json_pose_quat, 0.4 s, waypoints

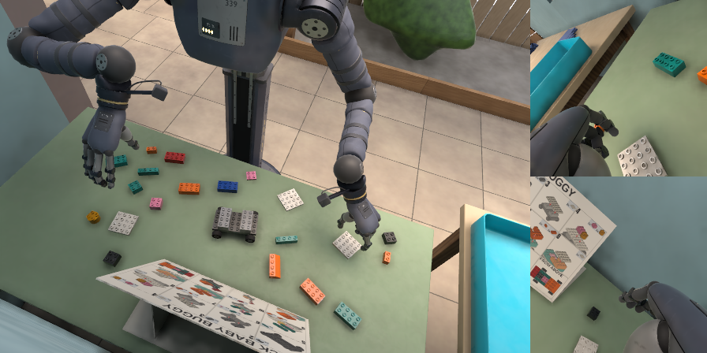R 470 -117 270, 0 0 -100, 100 0 0, 96, tips 15 -12 123, 21 106 124, 4 106 125, -13 107 122, -28 104 102. L 358 474 60, 0 -1 -100, -55 -83 1, 48, tips 15 -3 124, 15 -90 124, 6 -44 75, -10 -40 66, -21 -39 59. Base. Camera 831 290 883, -58 -11 -81, -29 96 8
{"right": {"position": [0.470, -0.117, 0.270], "rotation": [0.000, -0.707, -0.707, 0.000], "gripper": 0.096, "thumb": [0.015, -0.012, 0.123], "index": [0.021, 0.106, 0.124], "middle": [0.004, 0.106, 0.125], "ring": [-0.013, 0.107, 0.122], "little": [-0.028, 0.104, 0.102]}, "left": {"position": [0.358, 0.474, 0.060], "rotation": [0.003, 0.957, -0.290, 0.000], "gripper": 0.048, "thumb": [0.015, -0.003, 0.124], "index": [0.015, -0.090, 0.124], "middle": [0.006, -0.044, 0.075], "ring": [-0.010, -0.040, 0.066], "little": [-0.021, -0.039, 0.059]}, "base": [0.000, 0.000, 0.000]}

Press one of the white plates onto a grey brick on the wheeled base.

{"left": {"position": [0.358, 0.475, 0.056], "rotation": [-0.001, 0.958, -0.286, -0.001], "middle": [0.006, -0.044, 0.074], "little": [-0.022, -0.039, 0.059]}}
